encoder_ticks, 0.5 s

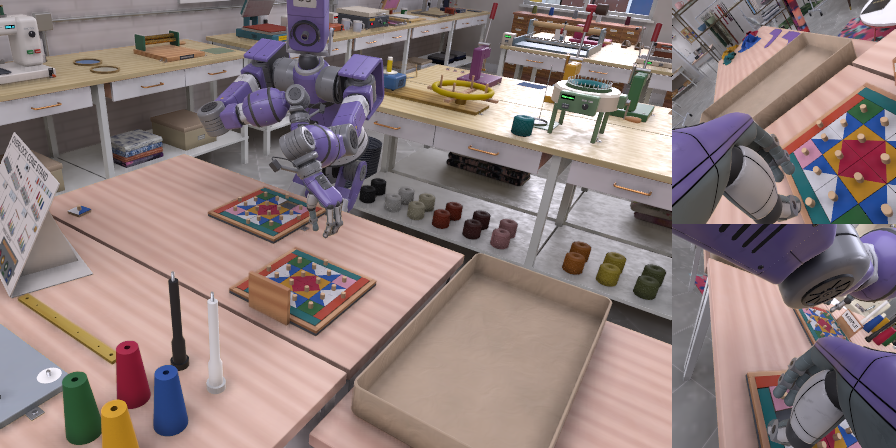R joints 97 5 -77 125 43 -97 64, 338 150 121, 0 0 -100, 73 68 0, 23, tips 15 28 124, 24 66 126, 6 66 126, -10 41 65. L joints 97 15 -14 43 -17 -99 68, 674 389 121, 0 0 -100, -17 -98 0, 23, tips 15 -27 124, 23 -66 126, 7 -66 125, -10 -40 66. Torso joints 403. Base. Camera 1767 951 777, -80 -38 -46, -46 88 7
3152,2101,1176,3474,2536,943,2777,23,15,28,124,24,66,126,6,66,126,-10,41,65,3152,2222,1889,2542,1857,916,2823,23,15,-27,124,23,-66,126,7,-66,125,-10,-40,66,403,0,0,2048

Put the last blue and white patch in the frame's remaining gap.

3152,2101,1176,3475,2535,942,2778,23,14,28,124,24,66,126,6,65,125,-10,41,66,3151,2222,1889,2544,1857,915,2823,23,15,-27,124,23,-65,126,7,-65,125,-10,-40,66,403,17,-45,1974
